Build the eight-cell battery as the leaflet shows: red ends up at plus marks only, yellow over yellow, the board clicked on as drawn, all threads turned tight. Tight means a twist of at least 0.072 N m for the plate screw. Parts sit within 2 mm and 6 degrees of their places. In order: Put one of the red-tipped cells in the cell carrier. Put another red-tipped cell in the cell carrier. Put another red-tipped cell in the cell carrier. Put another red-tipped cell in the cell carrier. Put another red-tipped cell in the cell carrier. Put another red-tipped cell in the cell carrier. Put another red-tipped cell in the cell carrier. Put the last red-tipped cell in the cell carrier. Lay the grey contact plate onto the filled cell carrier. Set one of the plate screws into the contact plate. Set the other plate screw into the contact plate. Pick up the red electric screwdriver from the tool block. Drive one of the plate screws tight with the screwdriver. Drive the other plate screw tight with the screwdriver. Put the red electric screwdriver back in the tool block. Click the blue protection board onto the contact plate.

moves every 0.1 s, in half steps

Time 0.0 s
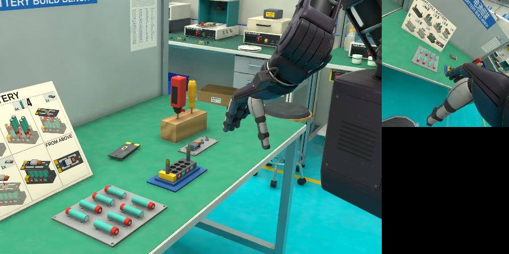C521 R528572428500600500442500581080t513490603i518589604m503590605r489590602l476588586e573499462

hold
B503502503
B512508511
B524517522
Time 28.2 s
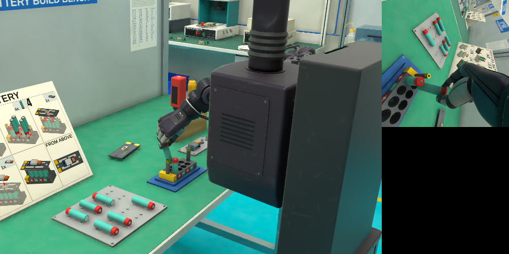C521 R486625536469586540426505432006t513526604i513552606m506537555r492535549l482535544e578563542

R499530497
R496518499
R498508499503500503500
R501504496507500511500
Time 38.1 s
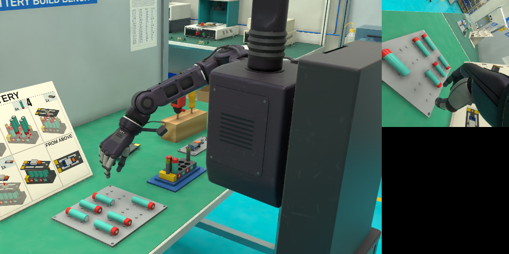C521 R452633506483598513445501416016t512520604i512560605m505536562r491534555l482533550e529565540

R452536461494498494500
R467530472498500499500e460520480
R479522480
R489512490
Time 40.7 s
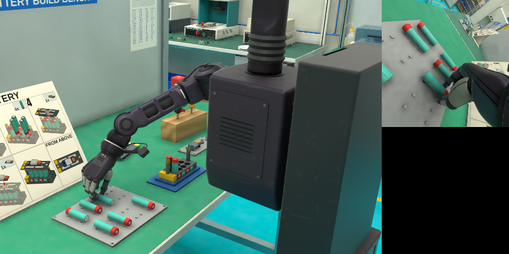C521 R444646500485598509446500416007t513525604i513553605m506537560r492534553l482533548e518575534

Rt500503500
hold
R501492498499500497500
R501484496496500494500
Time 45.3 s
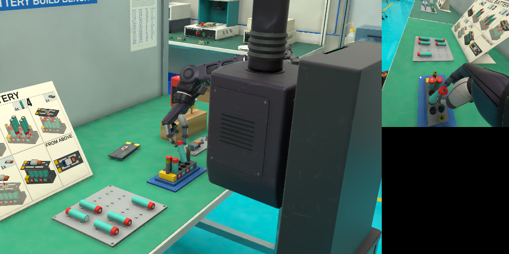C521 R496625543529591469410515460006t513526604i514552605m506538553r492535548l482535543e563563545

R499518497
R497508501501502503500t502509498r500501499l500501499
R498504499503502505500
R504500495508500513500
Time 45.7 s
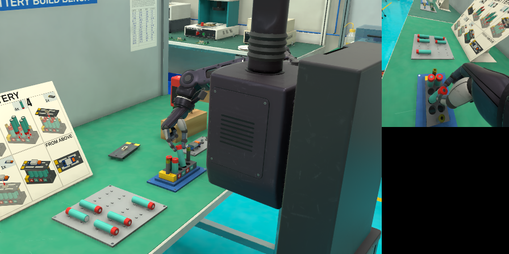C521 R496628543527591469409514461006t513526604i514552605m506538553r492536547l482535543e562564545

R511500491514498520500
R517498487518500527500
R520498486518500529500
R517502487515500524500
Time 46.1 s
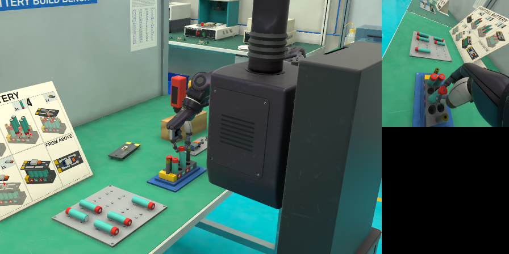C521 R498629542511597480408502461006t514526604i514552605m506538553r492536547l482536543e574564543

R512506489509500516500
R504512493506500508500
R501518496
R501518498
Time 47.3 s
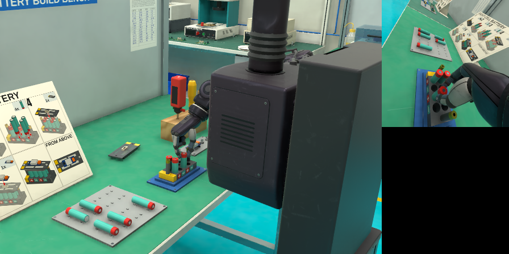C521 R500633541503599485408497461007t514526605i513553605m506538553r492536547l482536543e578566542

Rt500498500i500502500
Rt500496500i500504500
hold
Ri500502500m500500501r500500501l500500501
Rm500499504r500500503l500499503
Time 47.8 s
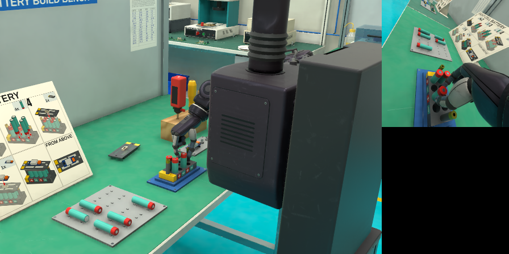C521 R500633541503599485408497461012t513522605i513556605m506538553r492536547l481536543e578566542

Rm500500505r500499503l501498504
Rt499500500m500500505r500498505l500499503
Ri499501500m499500505r500499504l501499504
Rm499499504l500499503
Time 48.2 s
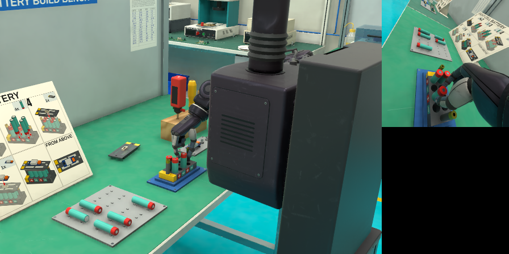C521 R500633541503599485408497461013t513522605i513557605m506537559r492534552l482534547e578566542

Rm500500502r500500502
Rm500500502r500500502l500500501
hold
R499494497l501500501
R499486497
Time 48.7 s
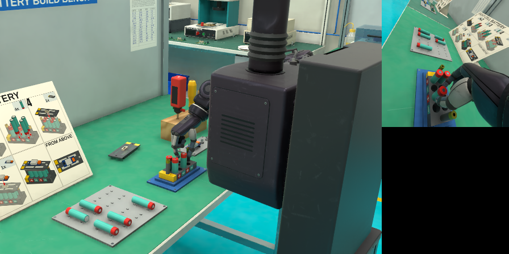C521 R500633541503599485408497461013t513522605i512558605m505537562r492534555l482533549e578566542

R499474497
R497468495t500497500i500502500
R487466487502496501500
R476468477503492503500
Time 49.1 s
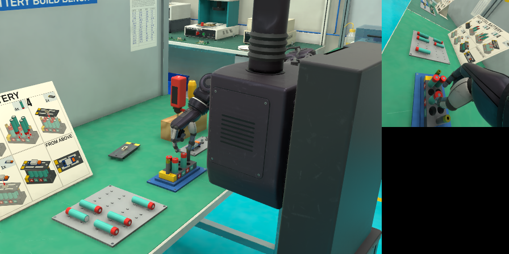C521 R499627540503599486408497460015t512520605i513559605m505537562r492534555l483533550e578564542

R458480461505488504500e472488509
R444490447507484504500e454488512
R432500437509480505500e439494513
R424506430510478508500e429498512
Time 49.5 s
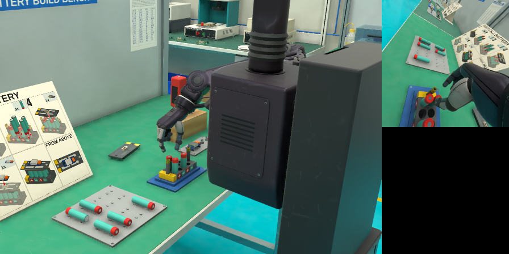C521 R490624532502599490412497452017t512519605i513559605m505537562r492534555l483533550e569562544

R423510428510478508500e419500509
R423510428510478508500e410502504
R423510428510478508500e408500498
R421510427510478508500
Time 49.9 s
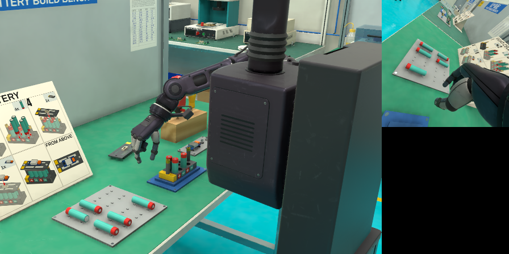C521 R472627516498600498423497437017t512519605i513559605m505537562r492534555l483533550e551562545

R421508427509478510500
R423508428509478510500
R423508428510478508500e406506473
R423510428510478508500e402504465
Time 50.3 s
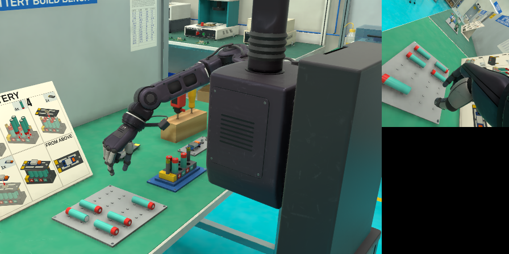C521 R456629502492600504434498425017t512519605i513559605m505537562r492534555l483533550e531563541

R425512428510478508500e412504462
R429516434510482508500e419514458
R436522440506486506500e430520457
R443532445504490506500
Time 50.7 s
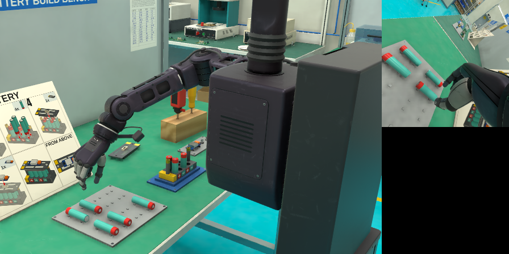C521 R440632488487599508445500417017t512519605i513559605m505537562r492534555l483533550e513566532

R454536455
R463532464
R475524475
R484516484
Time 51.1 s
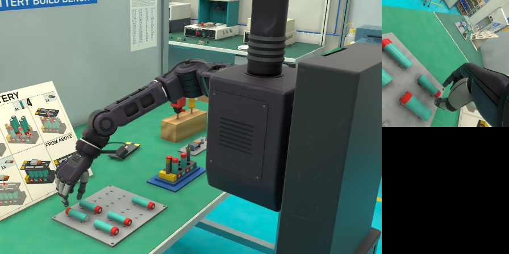C521 R432639481486599509447500415017t512519605i513559605m505537562r492534555l483533550e504572525

R492508491
hold
hold
hold
R502504501t500505499i500496499
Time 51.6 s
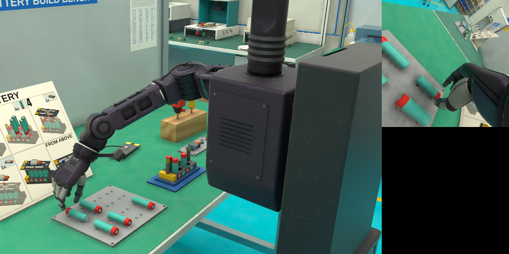C521 R431640480485598509446500416017t512519605i513559605m505537562r492534555l483533550e503573524

R502512501m500500498r500500499l500500499
R501520498t500503500i500498500m500499500r500499500l500499500
R501524498t500502500i500499500m500500499r500500499l500500499
R501522498i500499500m500500499r500500499l500500499
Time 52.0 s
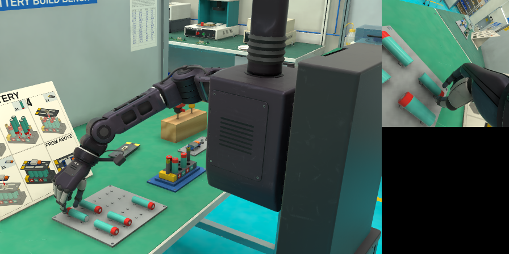C521 R431643480485598509446500416011t513523604i513557605m505536561r492534555l482533550e504576524

R501516498t500499500i500501500m500500501r500500501l500500501
Rl500500501
hold
hold
Rt500504500i500496500
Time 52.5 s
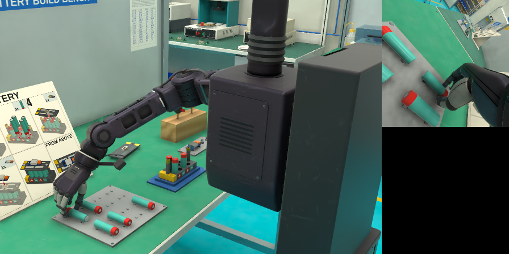C521 R431646480485598509446500416012t512522604i513557605m505536562r492534556l482533550e504577523

R501500498
Rt500504500
Rt500504500i500496500
Rt500499500i500498500
Rt500502499m500500499r500500499l500500499
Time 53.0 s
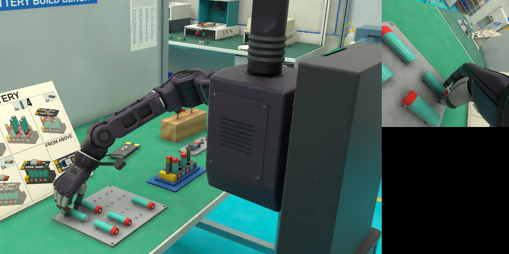C521 R431646480485598509446500416007t512525605i513554605m505536562r492534556l482533550e504577523

Rm500500498r500500498
Rt500504499i500497499l500500498
Rm500500498r500500498
hold
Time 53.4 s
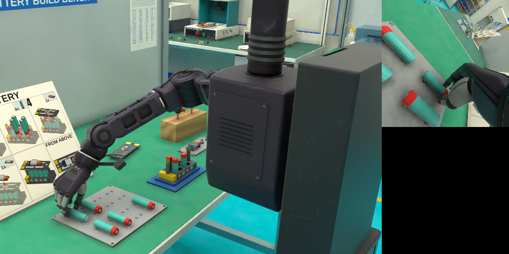C521 R431646480485598509446500416006t512526604i513553605m505536560r492534553l482533548e504577523

hold
R503492497499500497500m500500499
R503482497497500495500
R506466494495500490500
R509456492491500484500
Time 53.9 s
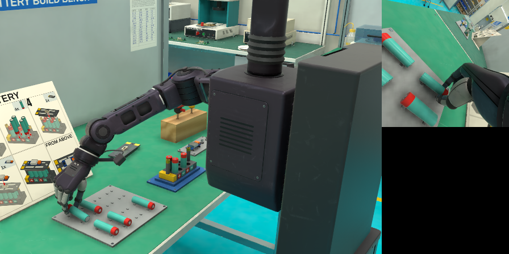C521 R432643480489599507446500416006t512526604i513554605m505536559r492534553l482533548e504576524

R512452489486500478500
R514452490485500476500
R511450491486500478500e492480497
R506452494487500481500e489480494
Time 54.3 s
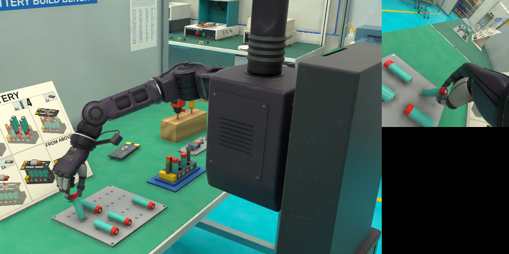C521 R435633478504600497446500416006t512526604i513553605m505536559r492534553l482533548e503572524

R502462494492500487500
R499474497495500490500
R501486498
hold
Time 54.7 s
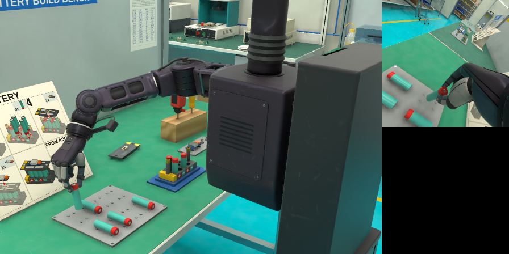C521 R435627478512599493446500416006t512526604i513553605m505536559r492534553l482533548e502570523

hold
hold
R508498507500502500500t501507498i501493498m500500499r500501499l500501499
R517494518501504498500t501509498i501491498m500500497r500500498l501501498
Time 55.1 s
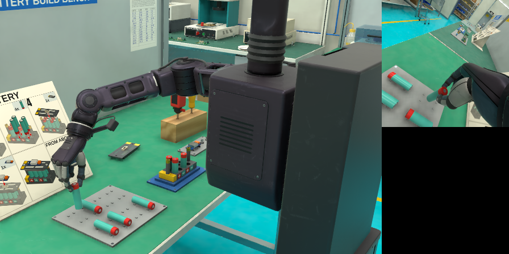C521 R436627478512599493446500416006t512526604i513553605m505536559r492534553l482533548e502570523

R530490536499508497500r500500498
R544486551499512496500m500500497r500500498l500500498
R556482565498516493500m500500497r500500498l500500498e564480549
R564480574498516493500r500500498e574476550
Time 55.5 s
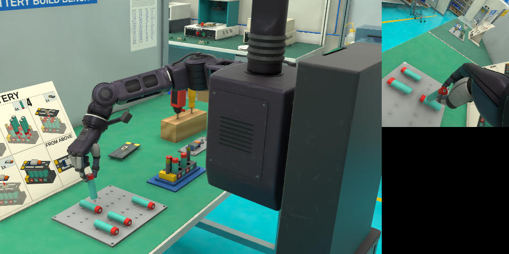C521 R444624489514599491439501420005t512527604i513553605m506537555r492534550l482534545e512567532

R566480579498516493500e575478546
R566480579499518491500m500501499r499501498l500501498
R566478579499518491500
R566476579499518491500
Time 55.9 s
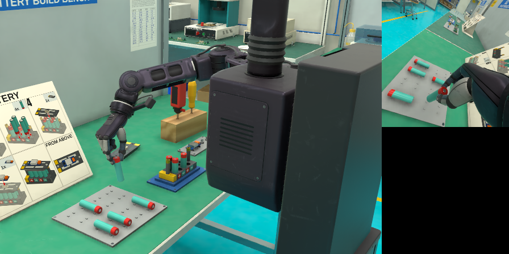C521 R457621504517598488431503428006t512527604i513553605m506537554r492534548l482534544e529564541

R567478577499516491500e576486524
R567480577499516491500
R567482577501518492500t502508498m500500499r500501499
R566482579501518492500e569490508
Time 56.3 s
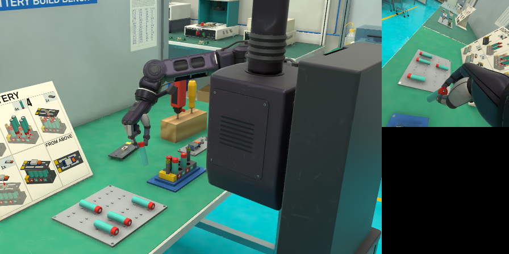C521 R472616522521596484422507438006t512527604i513553605m506538553r491535547l482535543e545562545

R568486580499518491500e566488505
R565492577498516493500
R559498570500516494500
R551500561500514494500
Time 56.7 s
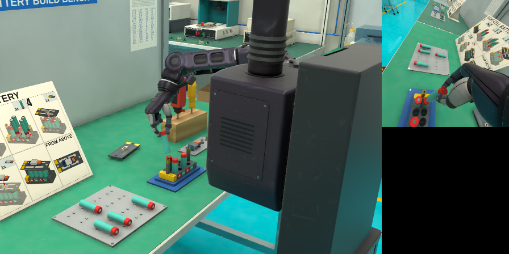C521 R486614539523595480415510448006t513527604i513553605m506537552r491535547l482535543e557561545

R538502544500510494500
R525502527499506496500
R511500510
hold
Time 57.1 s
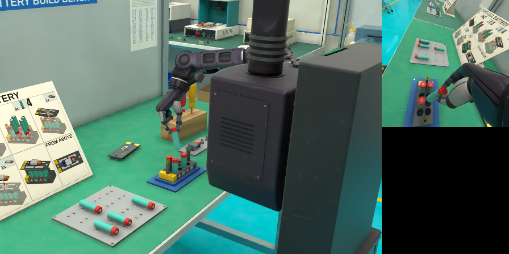C521 R492615546525594478413512453006t513527604i513553605m506537552r491535547l482535543e561561545

Rt500508498i502491497r500501500
R499498497
hold
R501504498502500501500
